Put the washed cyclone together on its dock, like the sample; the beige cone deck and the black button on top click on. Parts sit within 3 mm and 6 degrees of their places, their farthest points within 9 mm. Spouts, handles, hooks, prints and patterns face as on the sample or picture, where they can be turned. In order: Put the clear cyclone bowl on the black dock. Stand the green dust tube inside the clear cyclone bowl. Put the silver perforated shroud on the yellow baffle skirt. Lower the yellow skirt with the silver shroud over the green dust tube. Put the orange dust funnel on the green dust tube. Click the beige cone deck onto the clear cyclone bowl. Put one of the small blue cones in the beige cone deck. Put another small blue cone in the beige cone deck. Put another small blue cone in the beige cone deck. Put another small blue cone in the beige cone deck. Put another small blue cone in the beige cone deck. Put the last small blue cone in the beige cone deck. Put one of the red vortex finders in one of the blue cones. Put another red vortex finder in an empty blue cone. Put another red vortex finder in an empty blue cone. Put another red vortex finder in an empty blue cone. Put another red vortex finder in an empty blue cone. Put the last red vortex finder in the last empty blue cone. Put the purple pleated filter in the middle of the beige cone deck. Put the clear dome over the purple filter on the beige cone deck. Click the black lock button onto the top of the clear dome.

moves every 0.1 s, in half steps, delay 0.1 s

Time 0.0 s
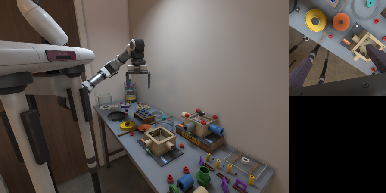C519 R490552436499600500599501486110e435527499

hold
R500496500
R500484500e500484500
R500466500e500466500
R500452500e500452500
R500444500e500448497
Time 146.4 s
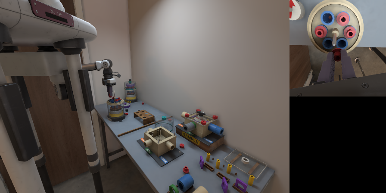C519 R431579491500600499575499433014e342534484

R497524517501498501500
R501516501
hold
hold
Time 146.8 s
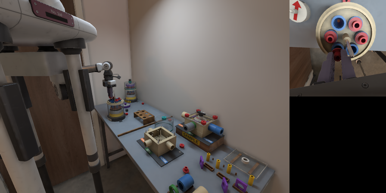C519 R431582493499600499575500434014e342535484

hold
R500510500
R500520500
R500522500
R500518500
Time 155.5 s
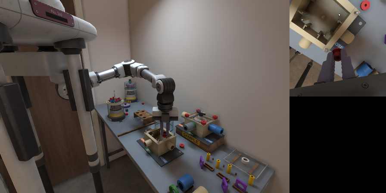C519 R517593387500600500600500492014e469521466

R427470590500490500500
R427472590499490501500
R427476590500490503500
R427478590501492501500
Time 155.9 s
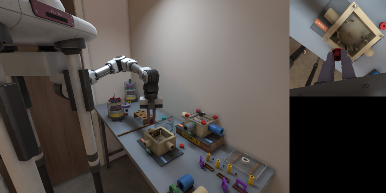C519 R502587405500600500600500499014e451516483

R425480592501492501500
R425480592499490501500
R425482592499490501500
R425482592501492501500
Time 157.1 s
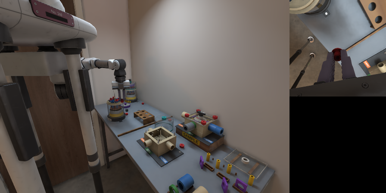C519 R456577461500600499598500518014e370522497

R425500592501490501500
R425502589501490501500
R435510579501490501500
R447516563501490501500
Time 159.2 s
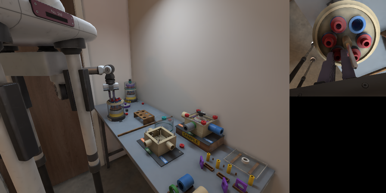C519 R435587486500600499595501530014e345533486

R499500499500500500510
R499500499500500500506
hold
hold
hold
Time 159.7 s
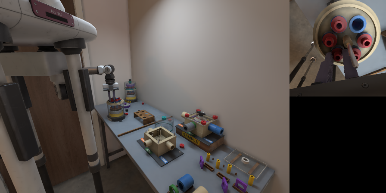C519 R435587486500600499595501530020e345533486

hold
R500498500
R501478501
R501454501
R503422497
R504402496500500500506
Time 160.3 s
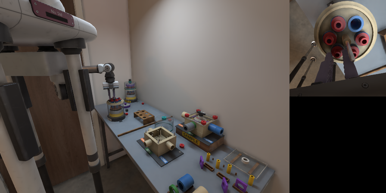C519 R435581486500600499595501530020e346529486

R506408511
R506428534
R505460564e513466498
R504488585e511466497
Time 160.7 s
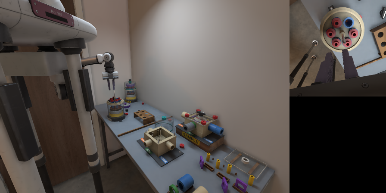C519 R437564490500600499595500530026e348521485

R502518599e510490504
R502540605
R500558606
R499564602
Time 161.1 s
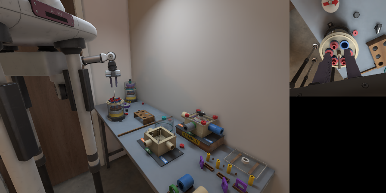C519 R437568510500600498595501531026e351523488

R499570599
R499572596
R497574595
R497576595
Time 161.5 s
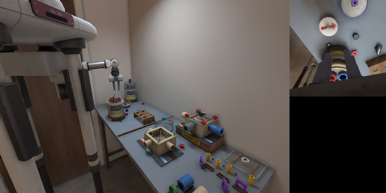C519 R437582530500600498595501530026e356531493

R497576595
R499578593
R499578591
R499580591
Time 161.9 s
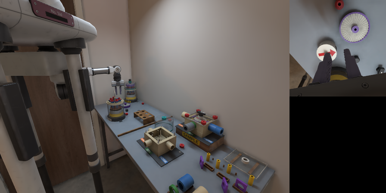C519 R436598549500600498595501530026e364539497

R497578586
R499574579
R500560558
R499546535
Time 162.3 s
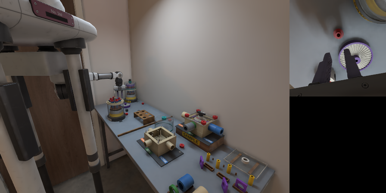C519 R436613566500600498595501530026e375547501

R500526517
hold
hold
hold
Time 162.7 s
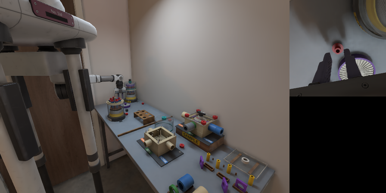C519 R436617569500600499595501530026e377548502

R500514500
R501528499
R500534497
R500530500
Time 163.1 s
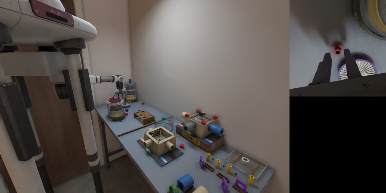C519 R436621569500600499595501530026e377551502

R500522500
R500512500
R500504500
hold
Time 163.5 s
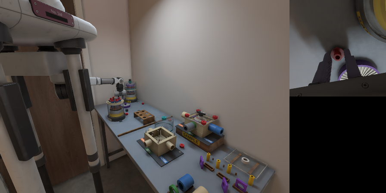C519 R436625569500600499595501530026e377552502

R500500500500500500484
hold
hold
hold
hold
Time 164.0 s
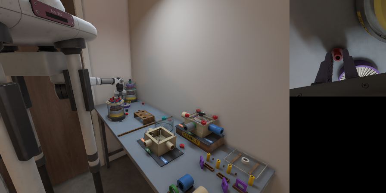C519 R436625569500600499595501530014e377552502

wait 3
R500486500
R500470497
R500454486500498500500
R502446472
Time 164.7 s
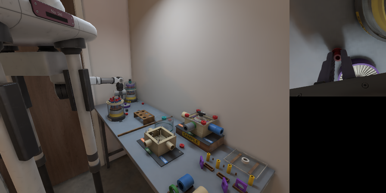C519 R436621569500600499595501530014e376549501

R503440456500496500500
R506436445500494500500
R507434432500494500500
R509432422497494500500
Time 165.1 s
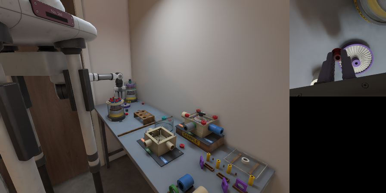C519 R437608559500600500594500534014e368542499

R510432412
R511436408497496500500e464468482
R511440402500494500500e467470482
R512444398e470472482
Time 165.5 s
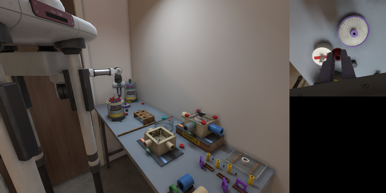C519 R439595541499600500593501537014e360535495

R512448392497496500500
R514452391497494500500
R512460389
R512470392499494499500
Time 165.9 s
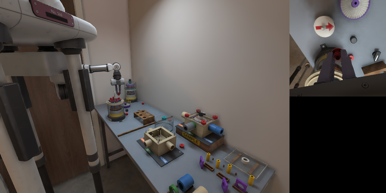C519 R441584519499600500591501540014e355529492

R510480404499494499500
R507490423497494500500
R505504455
R503512483499496499500
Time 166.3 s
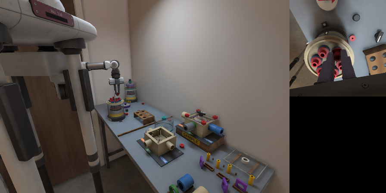C519 R443580501499600499590501544014e353526490

R501512499
hold
hold
hold
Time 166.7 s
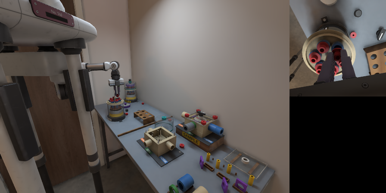C519 R443582501500600499589500545014e353527490

R500510500
R500518500500500503500
R500522500
R500518500
R500514500
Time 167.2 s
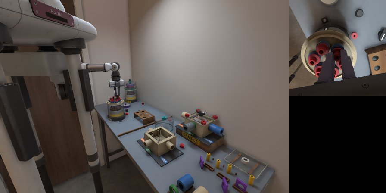C519 R443586501499600499589502545014e354528491

R500510500
R500506500
hold
hold
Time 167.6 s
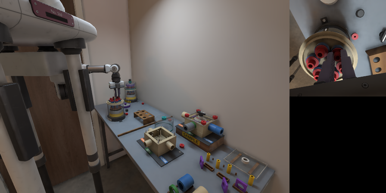C519 R443587500499600499589502545014e353529491

hold
R500500500500500500510
R500500500500500500506
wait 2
R500490500
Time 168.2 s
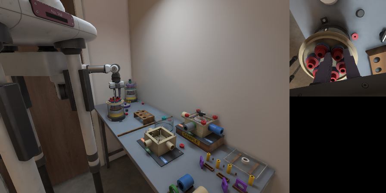C519 R443587500499600499589502545021e353529491

R500474500
R502466516
R502470544
R506486575500500500514
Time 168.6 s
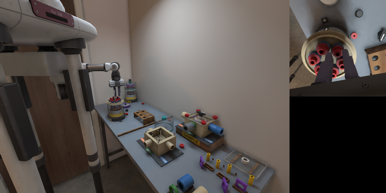C519 R443582503499600499589501545020e354526491

R509508595
R514530603
R516546604
R514558603501498499500
